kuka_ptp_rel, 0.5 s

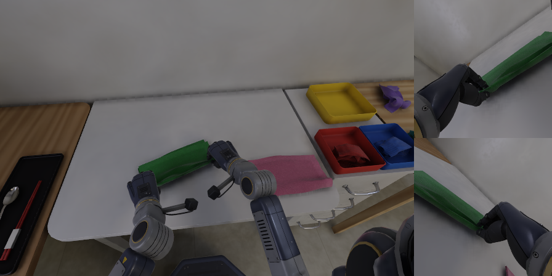R joints 26 -10 -36 110 15 -42 -23, 472 -60 789, 40 18 -90, 82 36 44, 1, tips 16 35 125, 22 52 126, 2 52 127, -13 47 122, -28 49 110. L joints -20 -22 -16 119 -59 -61 63, 392 141 788, 41 13 -90, -86 -28 -43, 2, tips 16 -34 124, 22 -51 126, 3 -51 126, -12 -47 122, -28 -49 110. Torso joints 515. Base. Head -6 52. Camera 106 -7 1370, 62 -6 -78, -10 -100 0

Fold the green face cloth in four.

R: PTP_REL {A1 -0.32, A2 -3.00, A3 1.99, A4 1.73, A5 1.65, A6 0.16, A7 -3.44}
R: GRIP(0.0)
L: PTP_REL {A1 -0.68, A2 -1.57, A3 -1.67, A4 0.50, A5 -2.31, A6 -1.10, A7 2.15}
L: GRIP(0.0)
